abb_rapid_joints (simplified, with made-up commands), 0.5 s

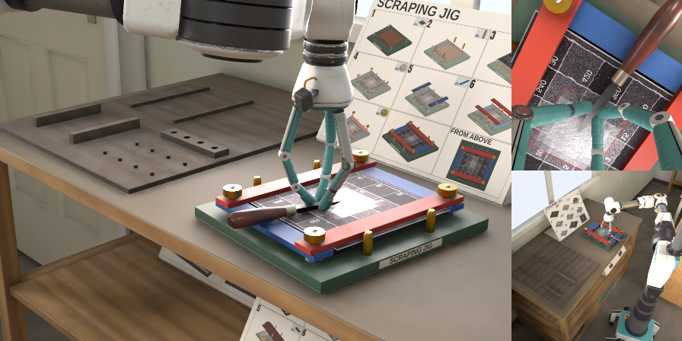R joints 58 86 -66 115 85 -84 -40, 432 -496 49, -3 1 -100, 36 93 0, 6, tips 0 -12 199, 2 6 199, -8 6 199. Torso joints 374. Base. Camera -529 -984 508, 80 49 -36, 52 -85 0
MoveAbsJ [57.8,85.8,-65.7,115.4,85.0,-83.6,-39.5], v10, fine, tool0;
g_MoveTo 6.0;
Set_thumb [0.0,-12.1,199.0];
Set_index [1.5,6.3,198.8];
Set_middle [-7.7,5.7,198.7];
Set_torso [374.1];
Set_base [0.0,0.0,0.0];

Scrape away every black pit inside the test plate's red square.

MoveAbsJ [61.0,83.1,-68.3,117.8,83.8,-85.4,-47.4], v60, fine, tool0;
g_MoveTo 0.0;
Set_thumb [0.0,-6.0,197.6];
Set_index [-2.0,-1.0,196.6];
Set_middle [-2.2,1.7,196.6];
Set_base [-0.2,-0.5,0.0];
